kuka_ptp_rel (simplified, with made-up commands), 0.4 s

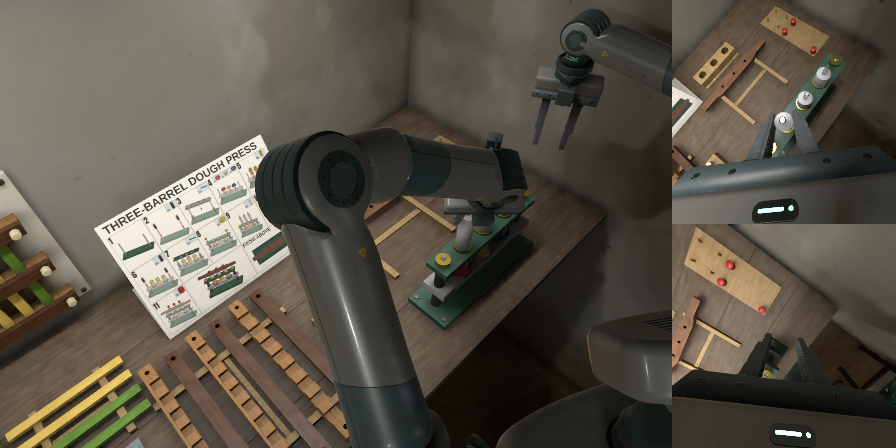R joints 117 38 -107 70 -70 97 69, 702 -335 243, 0 0 -100, -63 -78 0, 46. L joints 143 10 -120 116 -77 49 80, 541 -51 249, 45 -16 -88, -33 -94 0, 31. Torso joints 582. Base. Camera -39 345 997, 65 -14 -75, -28 -96 -6

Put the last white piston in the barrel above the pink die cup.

L: PTP_REL {A1 -1.76, A2 -2.32, A3 -3.39, A4 2.41, A5 -6.63, A6 -3.81, A7 6.71}
L: GRIP(0.0)
